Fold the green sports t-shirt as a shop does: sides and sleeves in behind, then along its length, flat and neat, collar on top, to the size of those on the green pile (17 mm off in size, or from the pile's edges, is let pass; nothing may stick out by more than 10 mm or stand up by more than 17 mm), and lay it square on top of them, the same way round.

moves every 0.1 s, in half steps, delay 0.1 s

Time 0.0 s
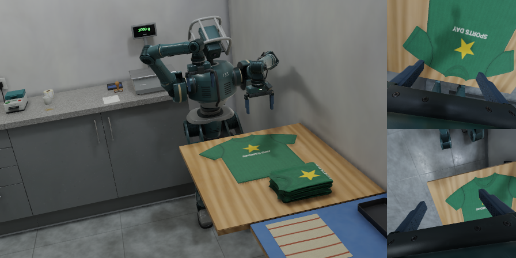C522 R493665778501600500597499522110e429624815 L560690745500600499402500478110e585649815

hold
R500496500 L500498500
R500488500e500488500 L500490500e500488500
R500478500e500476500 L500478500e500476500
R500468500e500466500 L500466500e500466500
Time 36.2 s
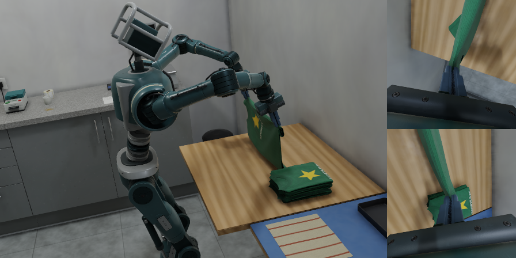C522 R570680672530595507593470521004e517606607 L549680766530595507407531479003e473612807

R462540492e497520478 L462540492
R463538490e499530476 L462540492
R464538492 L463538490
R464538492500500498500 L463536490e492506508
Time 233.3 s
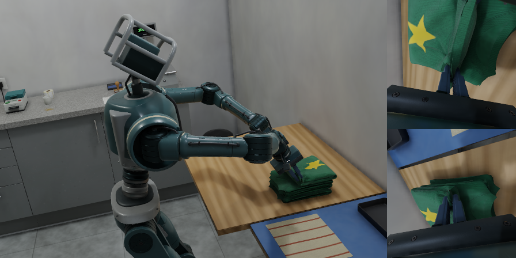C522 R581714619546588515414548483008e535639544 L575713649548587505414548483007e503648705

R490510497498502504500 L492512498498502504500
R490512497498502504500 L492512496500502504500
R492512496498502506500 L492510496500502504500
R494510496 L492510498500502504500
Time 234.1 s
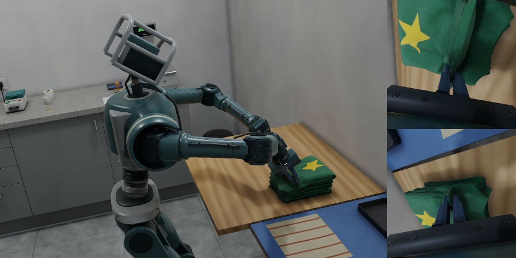C522 R578716619543589514412545484008e535640544 L572716648545589503412545483007e503649705

R498504498500500504510 L498504500500500502510
R500502498500500504512 L498502500500500504513
R502496498 L500498500
R502492500498500502504 L502494500500502502504
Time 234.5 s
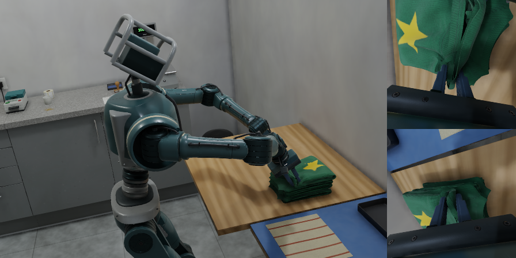C522 R578717618542590514411544484020e535641544 L572717648544590503412544483020e503649705

R500492500 L500494500
R500494502500500502503 L500494500500500502503
R498496500500500502500 L498494500
R496498498500500504504 L496496498498500504503
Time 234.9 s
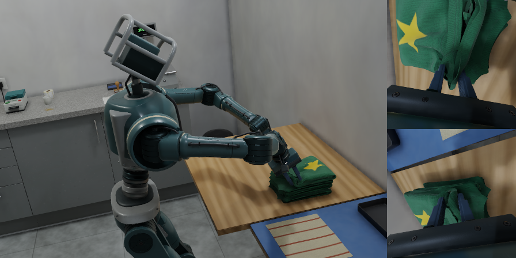C522 R578715618540591513411542483027e535640544 L572716648542591503411542483027e503648705

R492498498498500506500 L492498498498500506500
R490498499498500506503 L490498499498500506503
R488498499498500506500 L488498497498500506500
R486498497498500506503 L486498497498500506503
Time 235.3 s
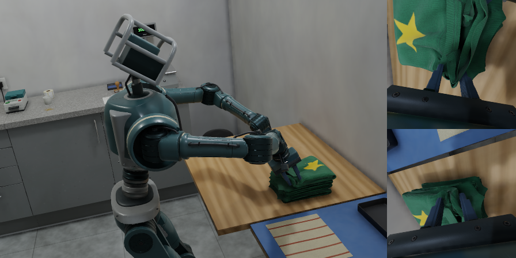C522 R576715618537592512409539483034e535639544 L570715648539592502409539483033e503648705

R484498497498500506500 L484500497500500508500
R482500495498500508503 L482500497500500508504
R482500495498500508500 L482500495498500508500
R482500497498500508500 L484500497498500506500
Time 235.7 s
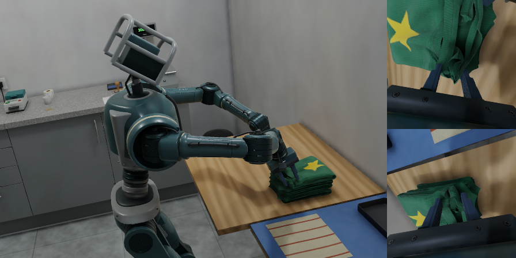C522 R573715617532594511408534483040e535639543 L567715647534594501407534483040e503648705

R484500497500500506500 L484500497498500506500
R484500495500500506500 L482500497498500508500
R482502495498500508500 L482500495498500508500
R480502495498500508503e500490498 L480500495498498506500
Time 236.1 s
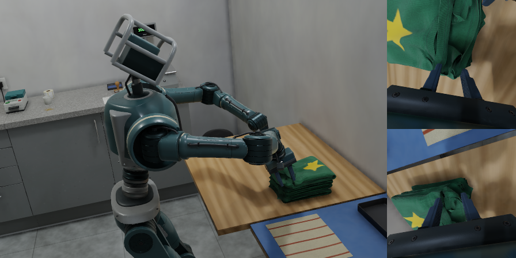C522 R569715616528595511406529482040e534639542 L563715647529596500406529483040e502648706

R478500497498500506500e500490498 L478502495498498506500
R480500495498500506500 L478500495498500506500
R480500495498500506500 L478500495498500506500
R480500495498498506500 L480500495498500508503
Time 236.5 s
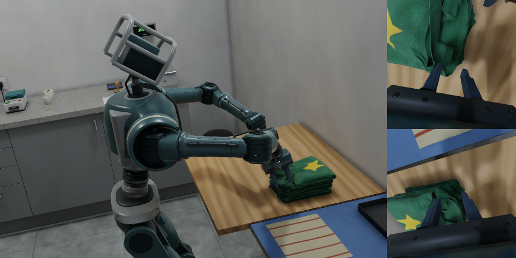C522 R564715615522597510405524482043e534637541 L558715645525597499405524482040e502648707

R480500497498498508500 L480502495500498508500
R482500497498500508500 L480500495500498506500
R482502495498500506500 L480500495498500506500
R484500495498500506500 L484500497498500506500
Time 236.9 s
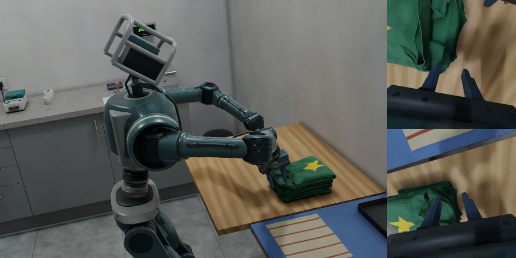C522 R560715614517598509404518481043e534637540 L554715644520598499404519481043e502648707

R486500497498498506500 L486500497498500506500
R488500499500498506500 L488500497498498506500
R490496499500500506500 L490496499498498506500
R492490498498500504500 L490490499498498506497
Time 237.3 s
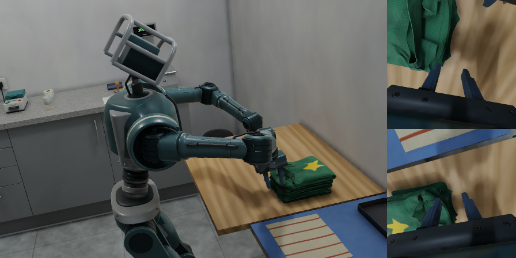C522 R556715614512599508403513480043e534638539 L550715644514599497403514480043e501649708

R494482498498498504500 L490482499e502484502
R494476500498498506497 L492478500500498504500
R496474500 L494474500500498504500
R498474500500498504496 L498474500498500504495
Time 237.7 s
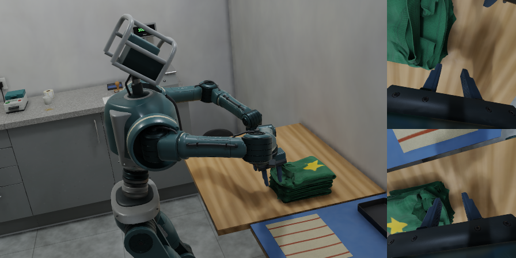C522 R555710613508599507403510479040e534635539 L548711643511599497403510478040e502646708

R504474502 L504474502498500504500
R510474503498500502496 L510474503500500504497
R518474505498500502500 L516472503
R524472505500500504496 L524472505500500502496
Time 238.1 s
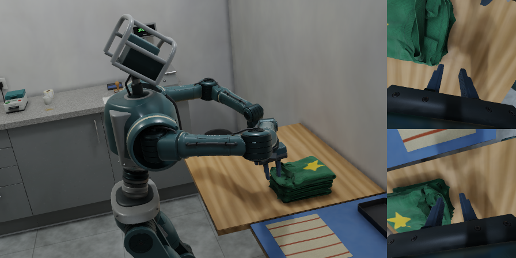C522 R556705614507600507403508478033e534634539 L549705644509600497403508478032e502644708

R528470506 L528470506
R530472508498500502496 L530472508498500502495
R528476508 L530476508
R526480507500500500496 L528480506500500502497
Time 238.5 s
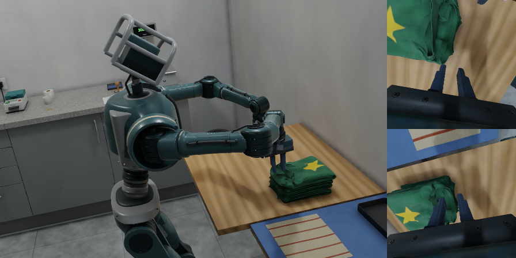C522 R563698616504600506403505478025e535631543 L556699645507600496403506478023e504640706

R520484503500500500500 L520484503
R512490501 L512490501
R506496502 L506496504
L502498502
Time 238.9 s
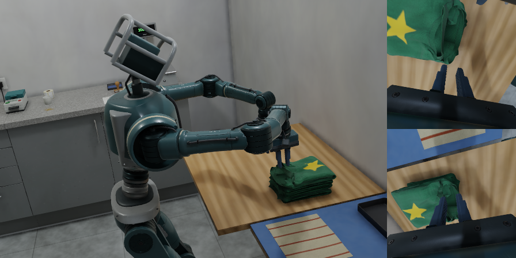C522 R566696616504600506403505478021e535630545 L559696646506600496402505478020e505639704

R500500500
hold
R500500500
R504502502 L502504502
R506506504502500502500 L504508502
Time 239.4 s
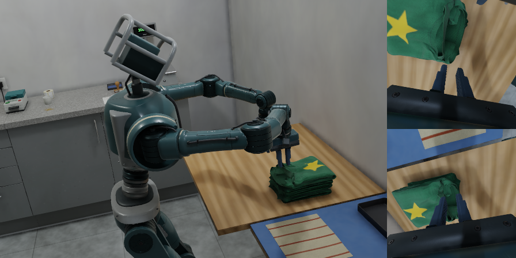C522 R566695616504600506403505478021e535630545 L560695646506600496402505478020e505639704

R508512506 L508512504498500502500
R515516509502500504504 L512516507496500502503
R519520511 L516520507496500502500
R519522513502500504500 L519522509496498502503
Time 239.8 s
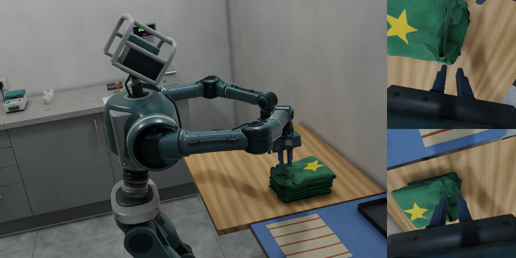C522 R569698618502600508402504478025e535632547 L561698647505600495402504478023e505641703

R519522511502500504500 L516522507496500502500
R519520511502500504503 L516520507496500500500
R519518511502500502500 L516518507496500500500
R515518511502500502500 L512518507
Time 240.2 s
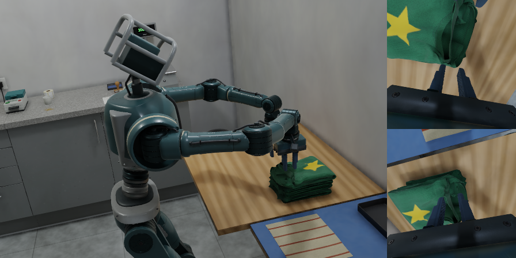C522 R573703621499600509402501478028e536636553 L566703649504600491403502478026e505644702

R512512507502500502500 L508514506498500502500
R508506506 L506508504498500502503
R504504502
L502500500
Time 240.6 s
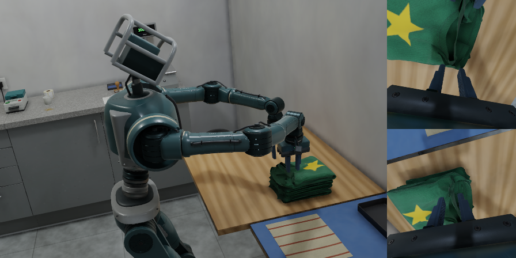C522 R576705622498599510402500478028e536638555 L568705650502599490402500478029e505646701

hold
hold
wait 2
R500502500 L500502500
R500506500 L500506500
